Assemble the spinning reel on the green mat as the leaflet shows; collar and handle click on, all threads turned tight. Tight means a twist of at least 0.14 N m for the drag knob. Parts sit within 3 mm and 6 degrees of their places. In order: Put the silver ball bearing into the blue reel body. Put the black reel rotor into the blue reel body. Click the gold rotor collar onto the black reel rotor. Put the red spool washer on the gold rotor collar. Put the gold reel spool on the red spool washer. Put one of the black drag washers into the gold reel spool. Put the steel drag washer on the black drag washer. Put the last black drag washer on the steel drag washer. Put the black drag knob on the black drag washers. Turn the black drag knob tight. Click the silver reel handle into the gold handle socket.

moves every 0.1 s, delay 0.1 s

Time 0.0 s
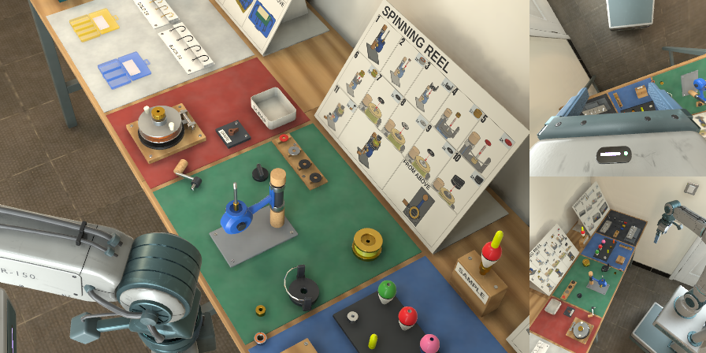C552 R477710337500600500477500597110e390646350

hold
B504500502
B516500509
B531500518
B545501526
B555502532
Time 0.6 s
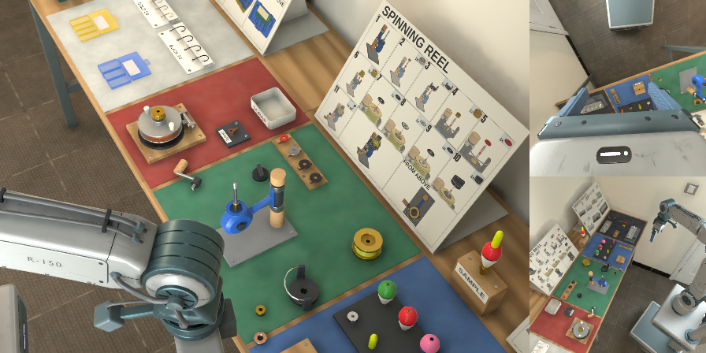C552 R485710343501600500474500597110e396646352

R501500501 B560502535
B560502533
B555502530
B546501526
B533501518
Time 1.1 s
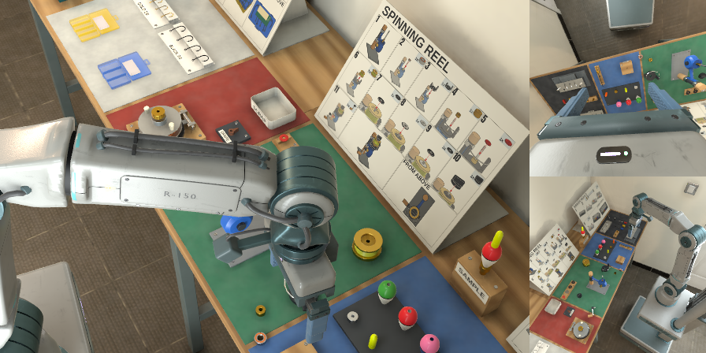C552 R514710367500600500463500593110e424646365

R498499498 B518500508
R498499498
hold
hold
hold
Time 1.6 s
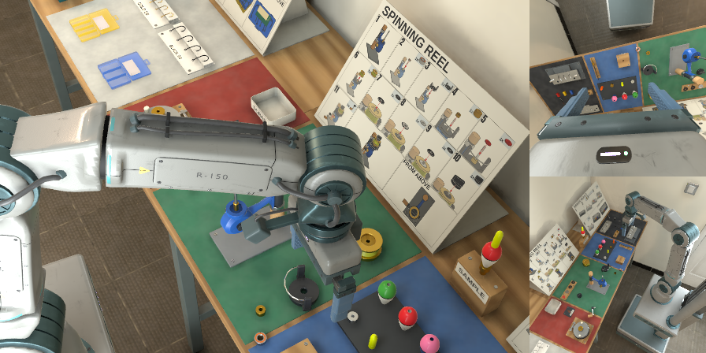C552 R520710372501600500461500592110e432646369

hold
hold
R497509503500500500460
R494519506500499500460
R489531511500499500460
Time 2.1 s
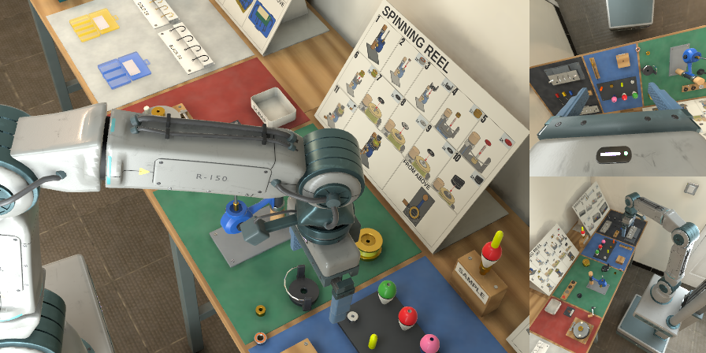C552 R519712372500600500461500592095e432646369

R486540514500499500460
R484546515500498500500
R484547515500497500500
R484548515
R485548515500498500500
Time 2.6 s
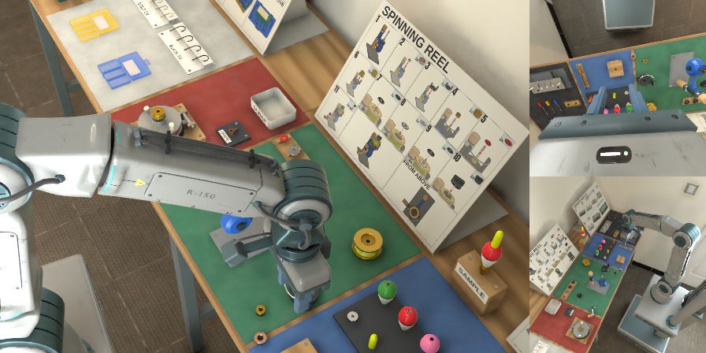C552 R511737381500600500457500590040e430646370

R485549514501497500500
R486549513501497500500
R487550512500497500500
R488550512500497500500
R489550511500498500500
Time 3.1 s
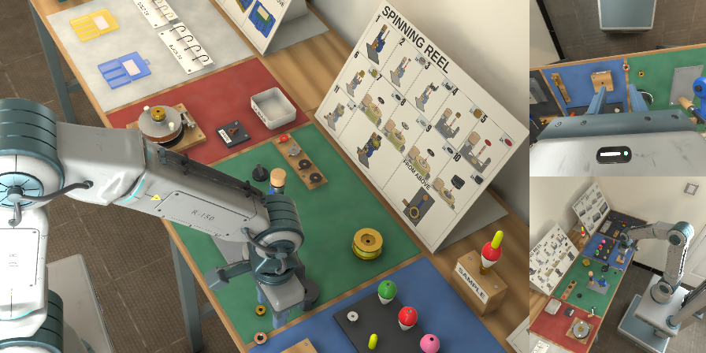C552 R504764388500600500452500588040e439648373

R490548509500498500500
R493543506
R496536504
R498525502500499500500
R499515500
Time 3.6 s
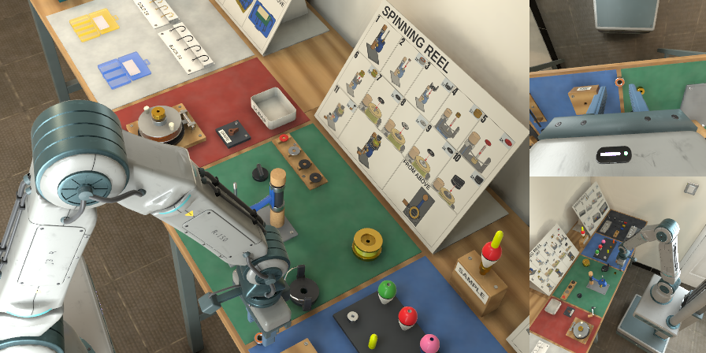C552 R501784391500600500451500587040e451652377

R499507500
R500503500
R500501500
hold
hold
R500501501
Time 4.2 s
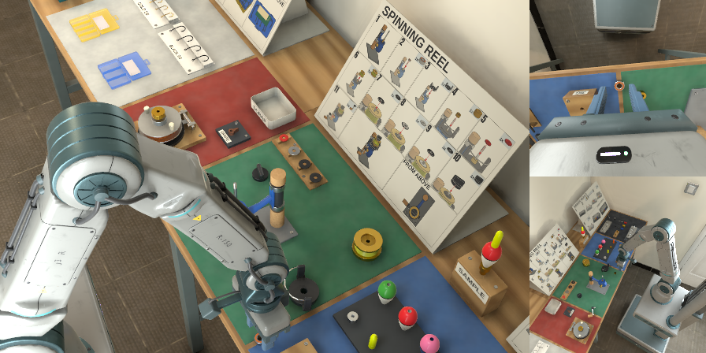C552 R500787391500600500450500587040e455654378

R500503502
R500504503
R500505502
R500505501
R501506500
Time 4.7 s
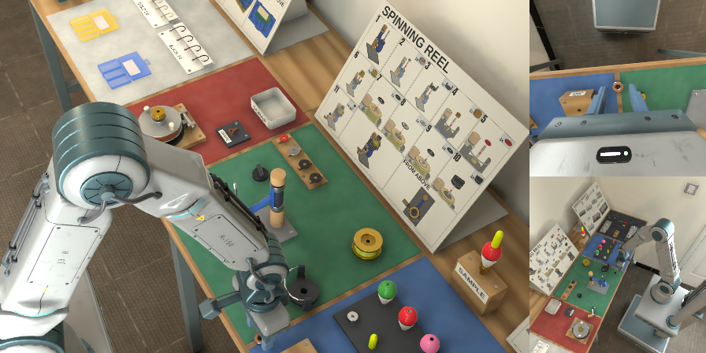C552 R500789392500600500450500587040e457655379

R500505500
R500505500
R500506500
R500506500
R500506500
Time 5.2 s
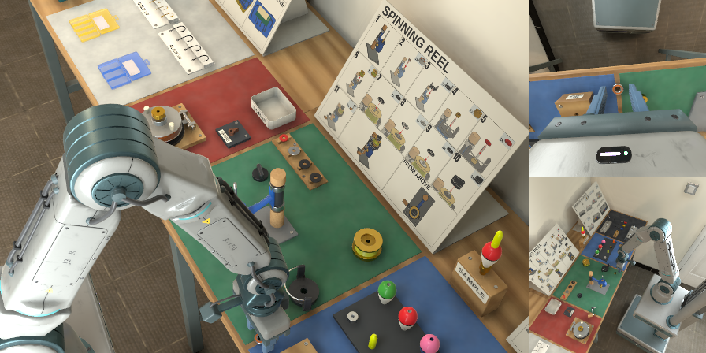C552 R501792392500600500450500587040e459656379

R500505500
R500506500
R500506500
R500500500
hold
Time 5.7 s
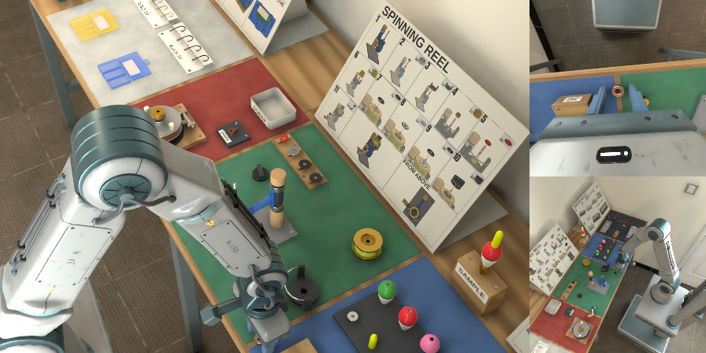C552 R501793392500600500450500587040e461657380

hold
hold
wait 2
R499498499
R498496499500500500460
hold
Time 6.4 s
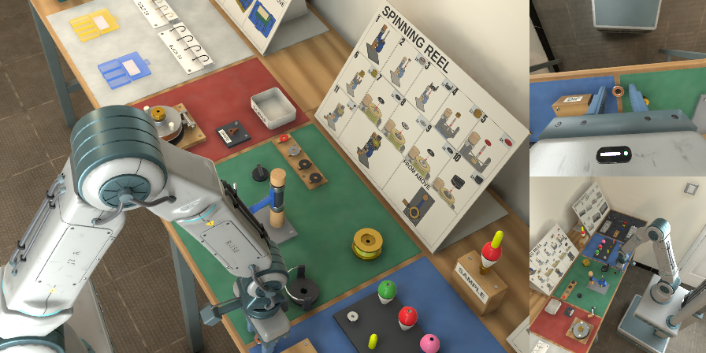C552 R501793391500600500450500587038e461657380

hold
hold
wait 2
R500489500
R500478502
R499465507
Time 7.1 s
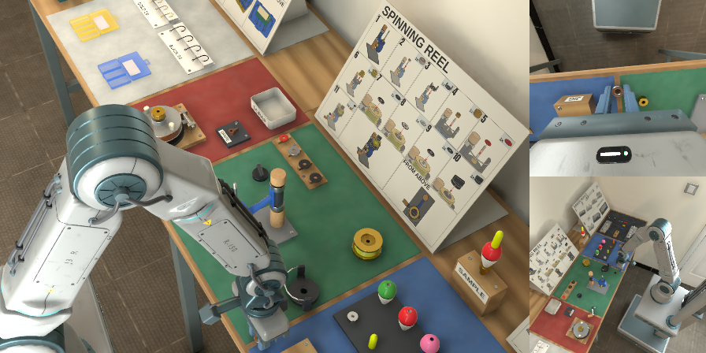C552 R500791391500600500450500587021e458656379

R497457513
R495453521
R494454528
R493458533
R493460536
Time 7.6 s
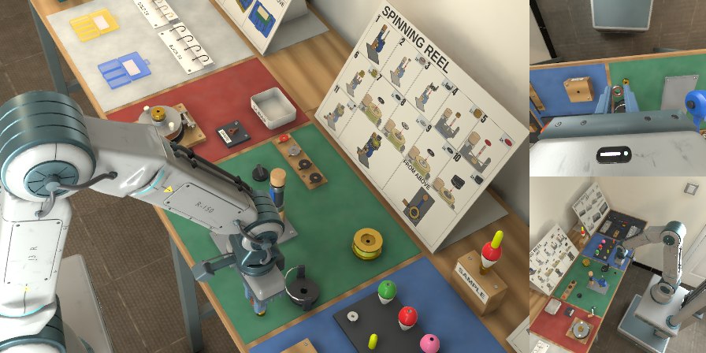C552 R498767402500600500450500587021e438648377

R492463538
R491464540
R491466542
R491468542
R491471543500499500500
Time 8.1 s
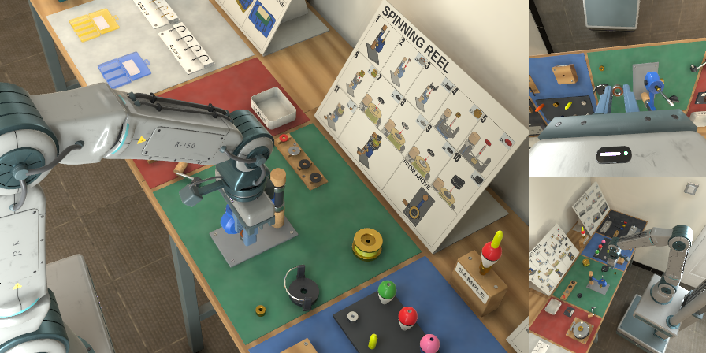C552 R493748422500600500450500587020e431646378

R491476543
R492487538
R493499531
R496508518
R498511508
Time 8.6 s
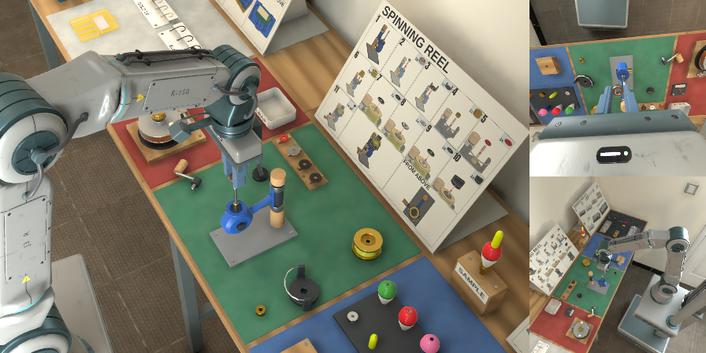C552 R489740442500600499450501586020e434648383

R499508501
R500503500
hold
hold
hold
R500500500
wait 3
R500501500
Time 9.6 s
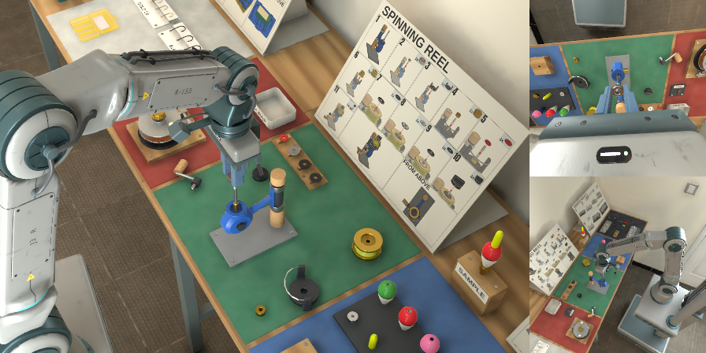C552 R489743443500600500450500586020e435648384

R501503501
R501507501
R500512501
R500516500
R500518500
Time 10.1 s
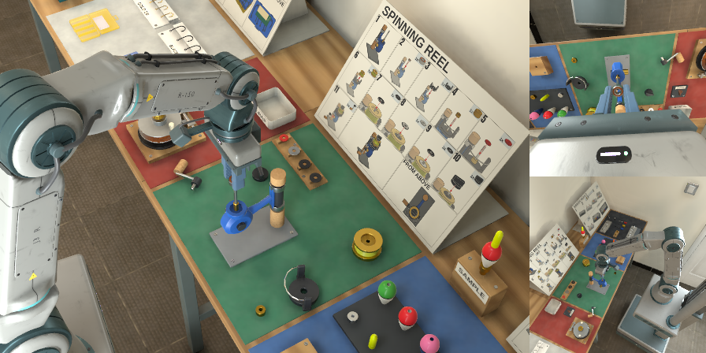C552 R489748443500600500450500586020e437649385

R500518500
R500517500
R500517500
R500517500
R500515500
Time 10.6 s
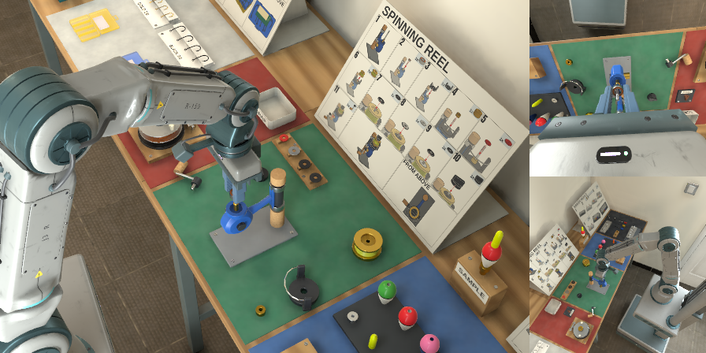C552 R489756443500600500449500586020e440650388

R500510500
R500507499
R500505499
R500505500
R500505500
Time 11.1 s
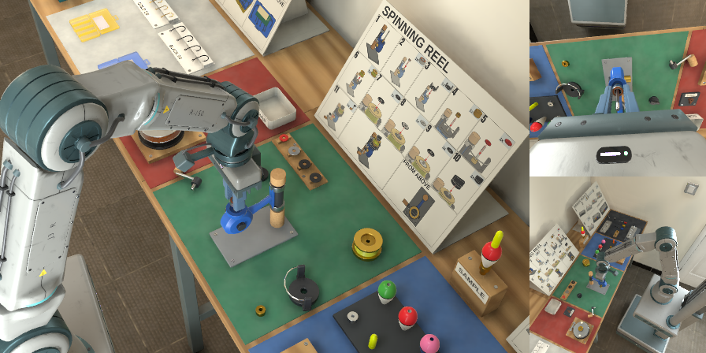C552 R489761443500600500450500586020e442651389

R500505500
R500505500
R500506500
R500506500
R500506500
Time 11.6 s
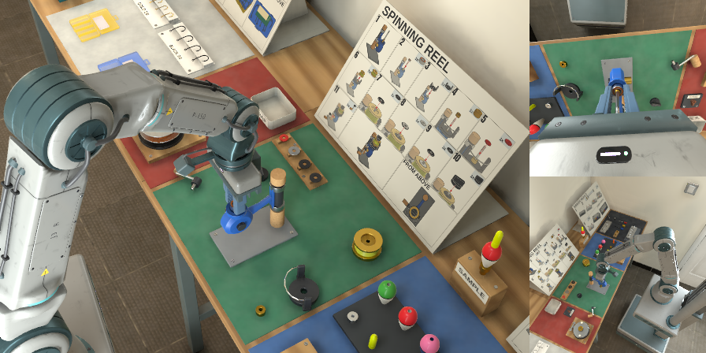C552 R489764443500600500450500586020e443652390

R500505500
R500504500
hold
hold
R500500500
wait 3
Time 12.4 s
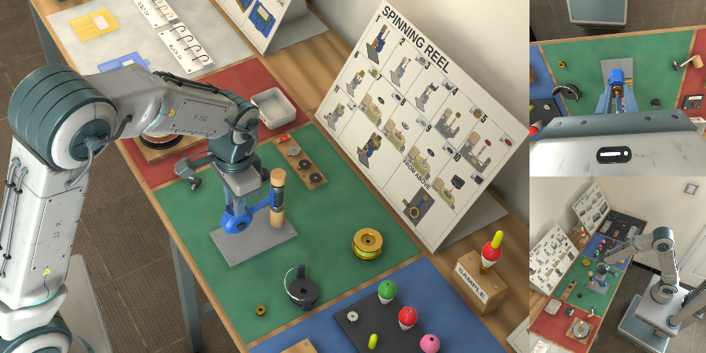C552 R489765443500600500450500586020e444652391

R500500500500500500513
hold
hold
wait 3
R500491500
R500481500
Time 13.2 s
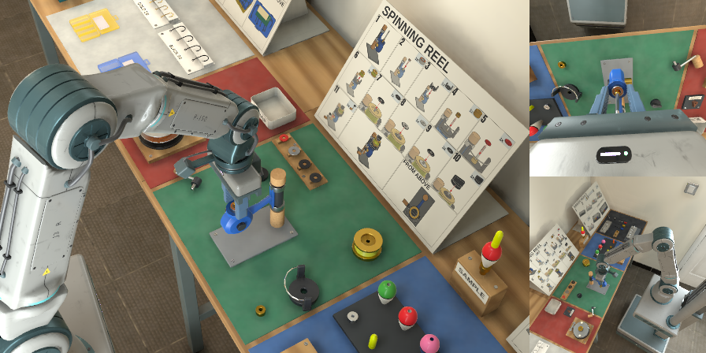C552 R489765443500600500449500586033e444652391

R500467499
R501458499501500500540
R502458498501501500540
R506466494500502500540
R518478484499504500527
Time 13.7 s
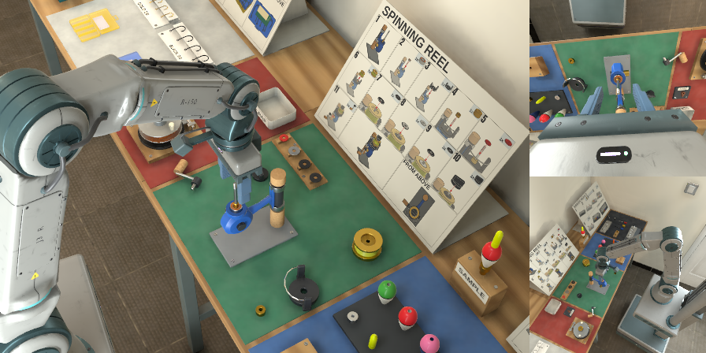C552 R490747442500600501450499587078e436648384

R530487473500506500500
R538497466500507500500
R539505465500509500500
R537515467500510500500
R534524469500510500500
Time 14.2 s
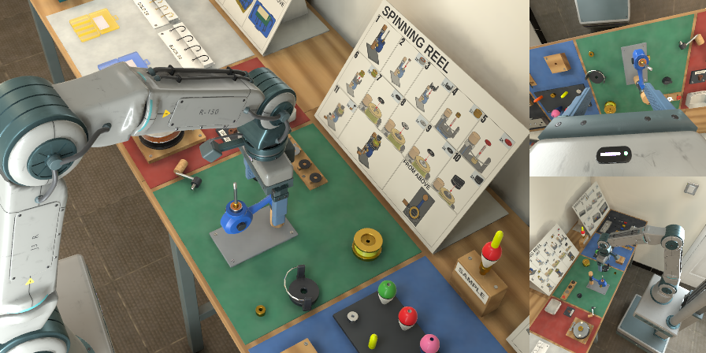C552 R504743429500600500460500592096e439649382

R528534474500510500500
R523542480500510500500
R516548485499510500500
R511549490499509500500
R506545494500507499500
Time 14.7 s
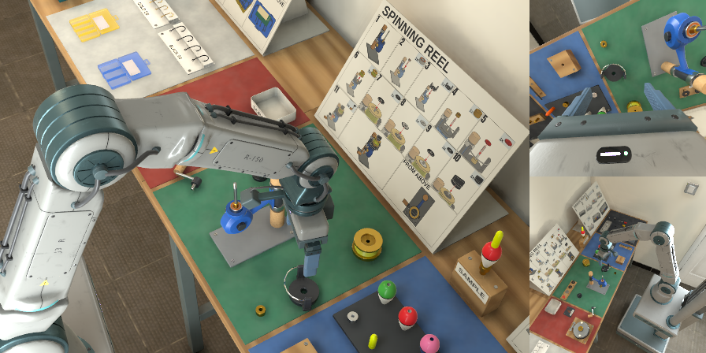C552 R518762417500600500477500597096e453654384

R503538496500505499500
R501526498500503499500
R500517500500502500500
R500508500
R501503500
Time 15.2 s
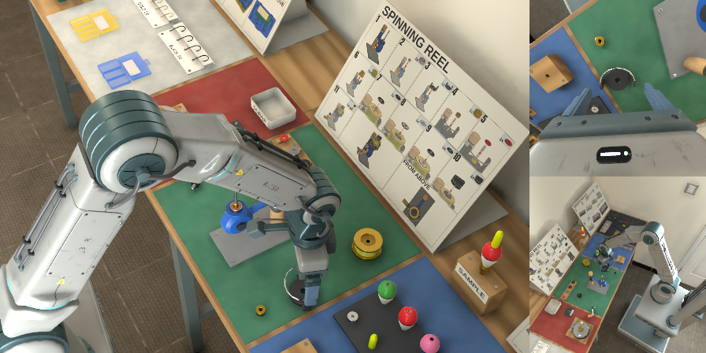C552 R520779415500600500486500599096e462660388

hold
R500500500
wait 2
R499508500
R499516500
R499518500
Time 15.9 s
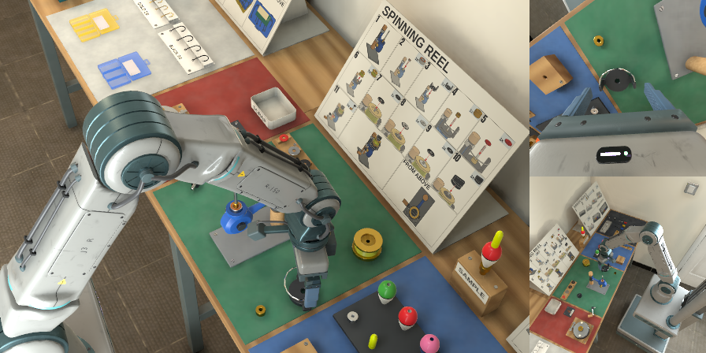C552 R520782415500600500486500599096e465662389

R500514500
R500509499
hold
hold
R499499500500500500460
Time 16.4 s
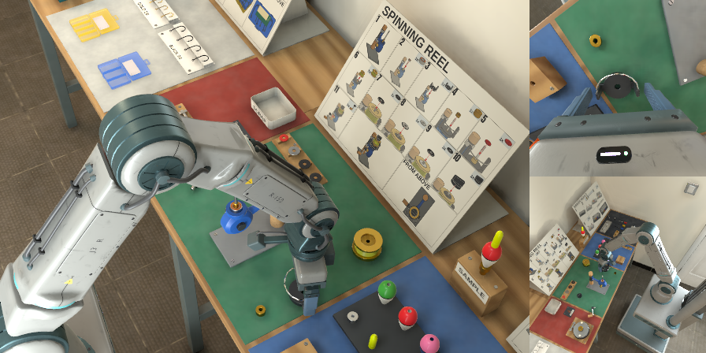C552 R520788415500600500486500599096e467663390

R499500500500500500460
R500500500500500500460
R500500500500500500490
R500500500500500500490
R500500500500500500490
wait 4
R500490500
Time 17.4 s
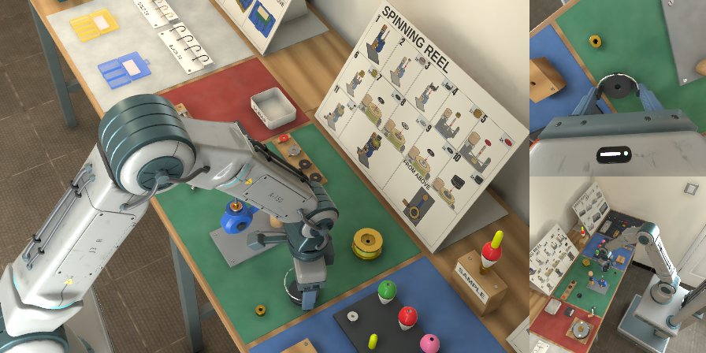C552 R520787415500600500486500599073e467663390

R499478501500499500500
R497464503500497500500
R493456506500495500500
R488451511500493500500
R484451515500492500500
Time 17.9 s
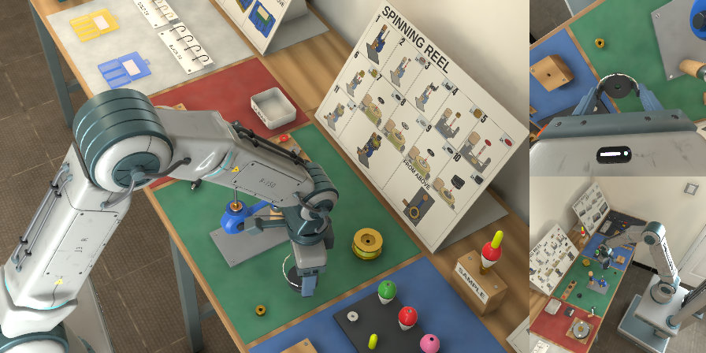C552 R519774416500600500482500598073e459658387

R481453518500492500500
R479455520500492501500
R476456522500491501500
R475458523500490500500
R474460524500490500500
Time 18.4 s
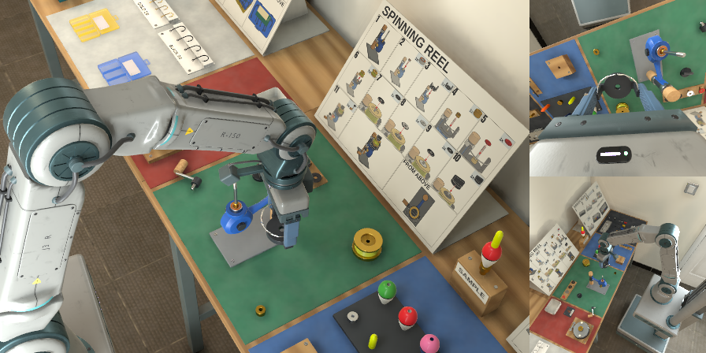C552 R507747427500600500466500594073e440649383

R473462525500491500500
R473467526500493501500
R473475524500494501500
R477492521500495500500
R483508516500496500500
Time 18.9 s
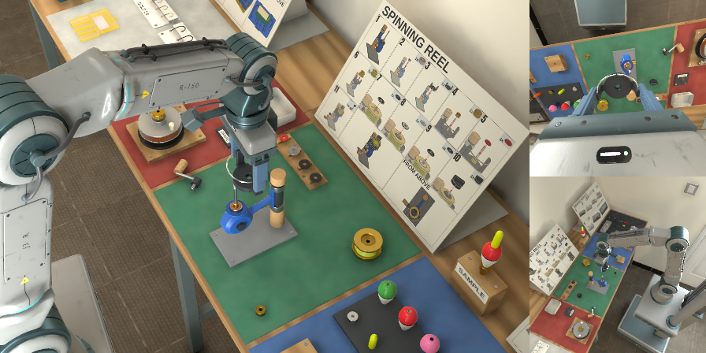C552 R494731439500600500454500589073e432647381

R490519509
R496523504500498501500
R499522501500499500500
R500520500
R500519499
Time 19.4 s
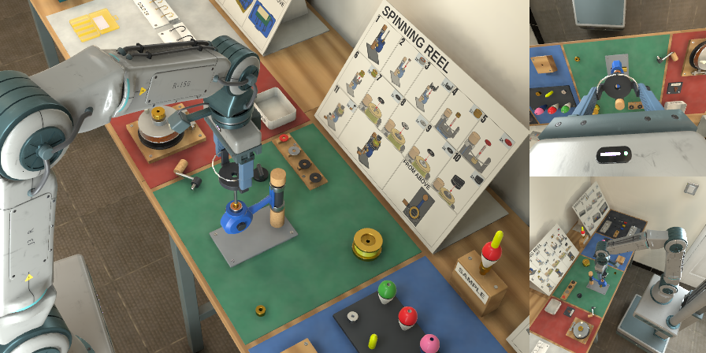C552 R489741443500600500450500586073e434648384

R500520499
R501520500
R500519500
R500517499
R500513499
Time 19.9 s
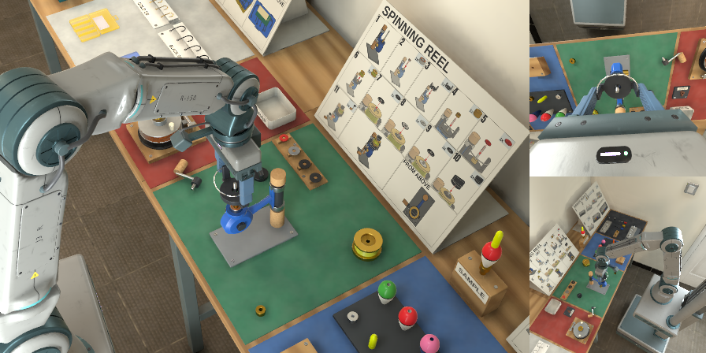C552 R489750443500600500450500587073e437649386

R500507500
hold
R500500500
hold
R500500500
R500502500
R500504500
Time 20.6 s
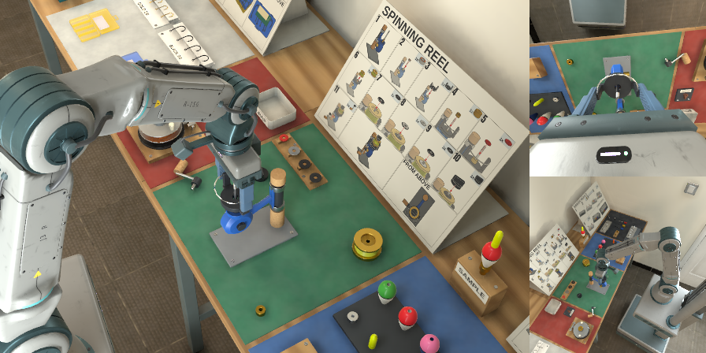C552 R489754443500600500450500587073e439650387

R500506500
R500506500
R500505499
R500505499
R500506500
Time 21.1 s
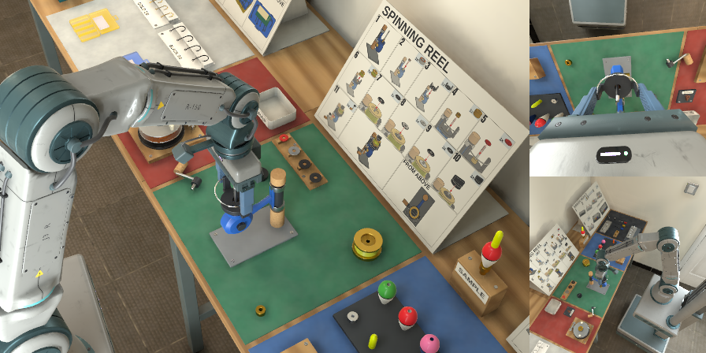C552 R489757443500600500450500587073e440650388

R500505500
R500503500
hold
hold
R500500500
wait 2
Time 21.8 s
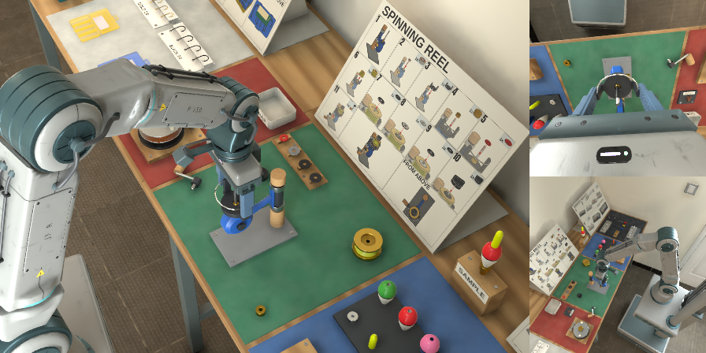C552 R489758443500600500450500587073e441651389

hold
R500500500500500500512
hold
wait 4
R500491500
R500481500
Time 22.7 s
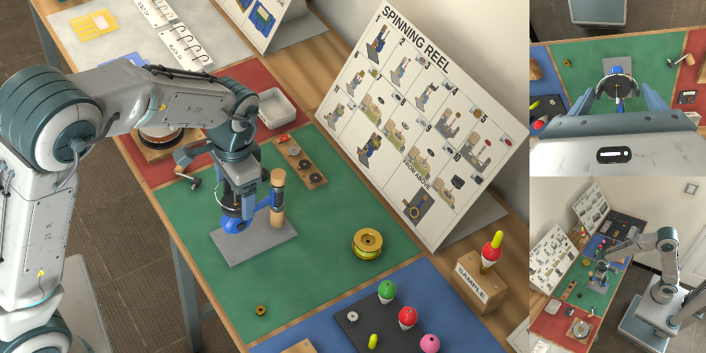C552 R489758443500600500450500587085e441651389

R500469499
R501462498500500500460
R503465491500500500460
R505476482500500500460
R509494470500500501481
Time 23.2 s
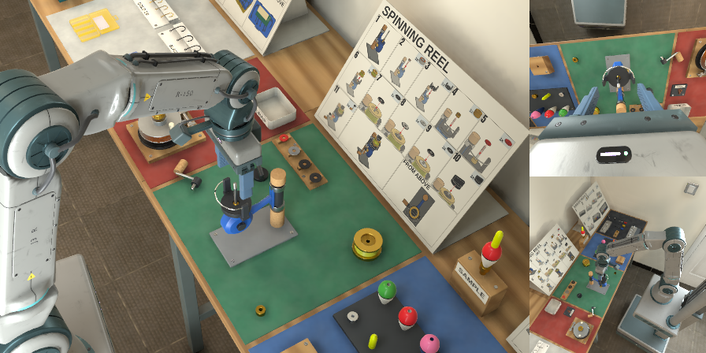C552 R490743442501600500450500587055e434648384

R512510462
R513523458500500500500
R512529459
R511533462
R510537466
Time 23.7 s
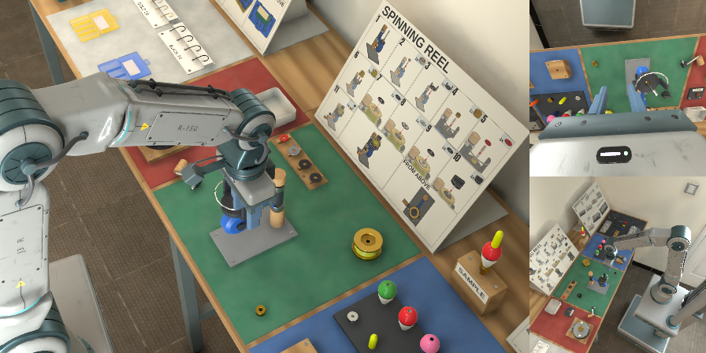C552 R496751421500600500450500586036e434647379

R509541470
R507544475
R506547480
R505547485
R503542491
